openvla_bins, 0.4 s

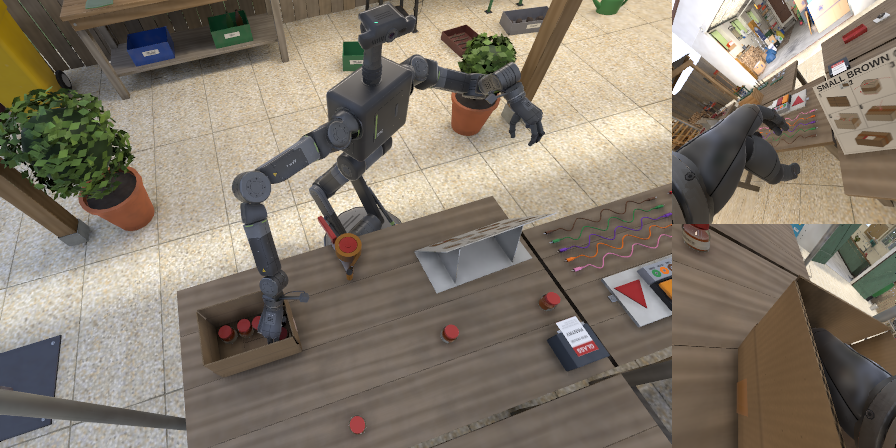R -191 377 1200, 6 53 84, -22 83 -51, 56, tips 15 11 125, 24 82 126, 6 82 125, -10 41 66, -21 40 59. L 663 -306 1241, 21 67 71, -61 -48 63, 55, tips 15 -12 124, 24 -82 125, 7 -82 125, -10 -40 66, -22 -39 60. Base. Camera 1281, -5 -54 -84

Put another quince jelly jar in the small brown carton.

125 102 88 128 128 128 152 128 128 128 128 128 128 128 128 128 128 128 128 128 128 128 128 128 128 128 128 128 148 128 128 128 128 128 128 128 128 128 128 128 128 128 128 128 128 128 128
